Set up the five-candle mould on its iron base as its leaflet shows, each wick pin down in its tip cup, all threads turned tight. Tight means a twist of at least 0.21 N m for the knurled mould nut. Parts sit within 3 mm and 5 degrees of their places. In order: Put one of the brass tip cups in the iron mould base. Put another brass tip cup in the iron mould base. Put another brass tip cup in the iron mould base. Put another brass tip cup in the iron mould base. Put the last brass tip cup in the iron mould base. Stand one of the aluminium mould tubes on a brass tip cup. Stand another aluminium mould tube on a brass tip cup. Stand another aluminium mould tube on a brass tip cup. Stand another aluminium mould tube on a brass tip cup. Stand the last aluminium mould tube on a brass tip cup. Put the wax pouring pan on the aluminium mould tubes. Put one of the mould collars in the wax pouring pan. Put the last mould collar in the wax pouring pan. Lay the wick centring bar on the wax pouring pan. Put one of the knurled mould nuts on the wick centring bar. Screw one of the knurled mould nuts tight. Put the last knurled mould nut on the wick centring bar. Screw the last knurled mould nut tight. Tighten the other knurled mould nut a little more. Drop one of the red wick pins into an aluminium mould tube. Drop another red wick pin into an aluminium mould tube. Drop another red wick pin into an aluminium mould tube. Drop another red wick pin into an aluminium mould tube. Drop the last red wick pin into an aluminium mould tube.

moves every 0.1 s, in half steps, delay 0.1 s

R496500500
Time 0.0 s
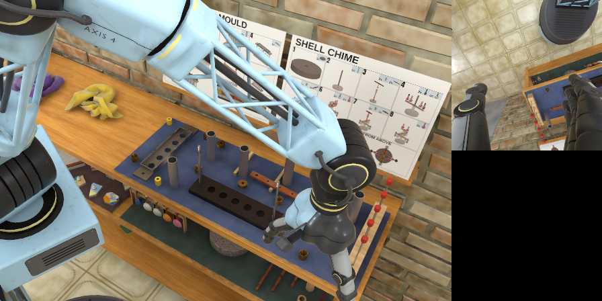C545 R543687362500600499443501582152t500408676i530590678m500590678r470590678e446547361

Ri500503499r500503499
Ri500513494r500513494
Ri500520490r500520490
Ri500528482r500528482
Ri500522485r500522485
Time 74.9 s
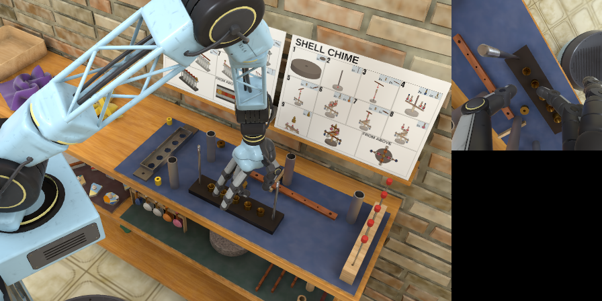C545 R525747463509599489407504463040t500468676i530613666m500531678r470614665e495581408

R505444594508522508500
R507452596508522508500i500504496r500503497
R491464597510522505500r500501499
R473478592510522503500i500502498
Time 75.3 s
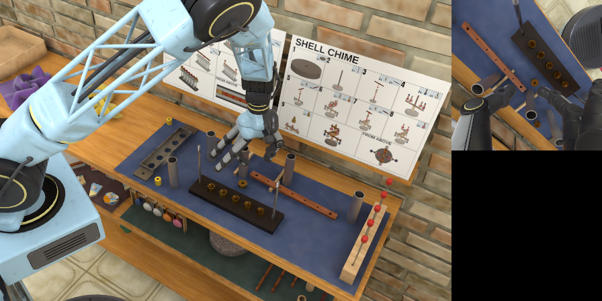C545 R526736482503600494402502479042t500466676i530623659m500532678r470623658e493580410

R458492576508518504500i500505496
R459506554506514502500i500505496
R469512530506508500500i500503497
R483512513504504500500
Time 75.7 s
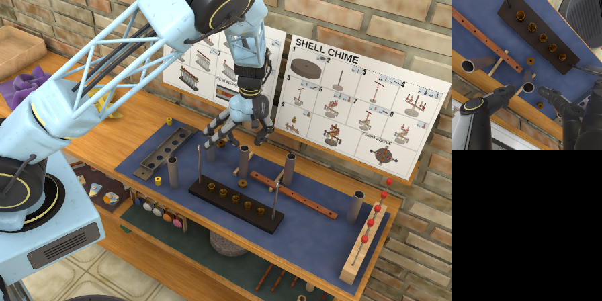C545 R518735496501600498400501491042t500466676i530625656m500532678r470625657e492580417

hold
R498504500i500503498
hold
Ri500502498
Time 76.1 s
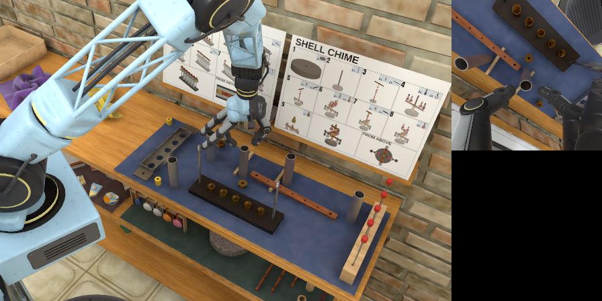C545 R517736497501600500400500492042t500466676i530623658m500532678r470625657e492581419

hold
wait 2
R498508498
R500518498
R500530498
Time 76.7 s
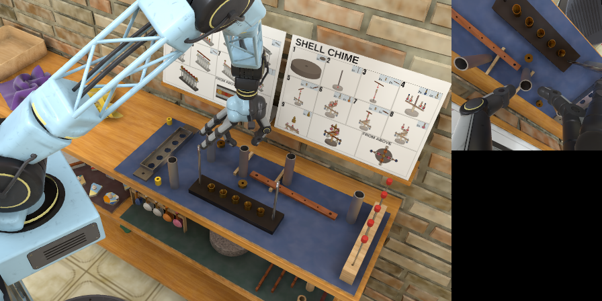C545 R517736497501600500400500492042t500466676i530625657m500532678r470625657e492581419

R500538498
R500534498
R498526498
R498512500500500500500
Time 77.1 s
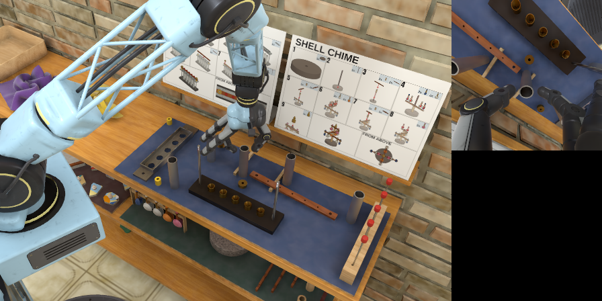C545 R517743497500600500400500492042t500466676i530625657m500532678r470625657e494585421

Re520528499
R498500498
hold
hold
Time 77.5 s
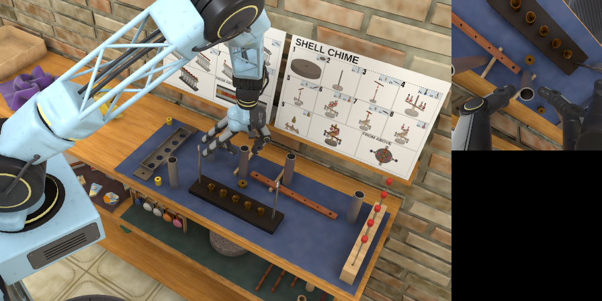C545 R517744497500600499400500492042t500466676i530625657m500532678r470625657e495587421

hold
hold
R496500500
hold
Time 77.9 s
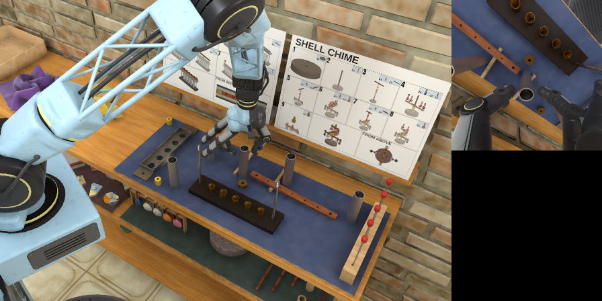C545 R517744497500600499400500492042t500466676i530625657m500532678r470625657e495586421

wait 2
Rt500501500m500498500
Rt500505500m500495500
Rt500508500m500491500
Rt500511500m500489500
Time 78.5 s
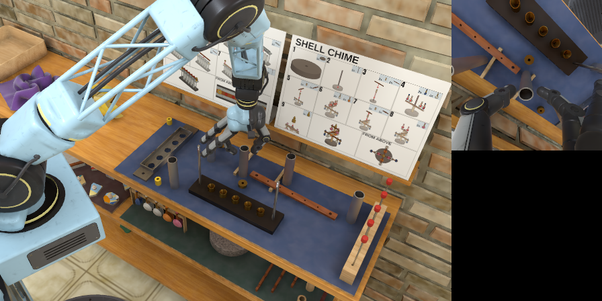C545 R517744497500600499400500492038t500468676i530625657m500529678r470625657e495586421

Rt500505500m500497500
Rt500504499i500498502m500494498r500498502
Rt500507497i500493506m500487495r500493506
Rt500512496m500479492
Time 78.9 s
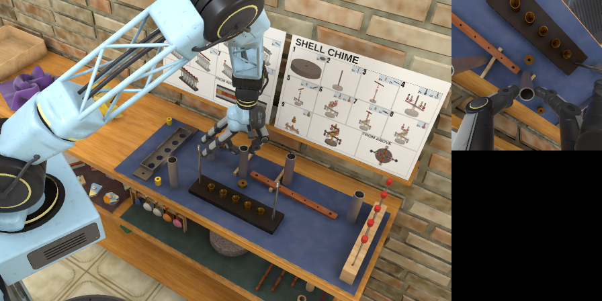C545 R517744497500600499400500492026t500474676i530624657m500524678r470624657e495586421

R498500500t500512496i500493506r500493506
R498492500t500512496i500492506m500480493r500492506
R500482500t500513496i500492506r500492506
R508466498i500492506r500492506
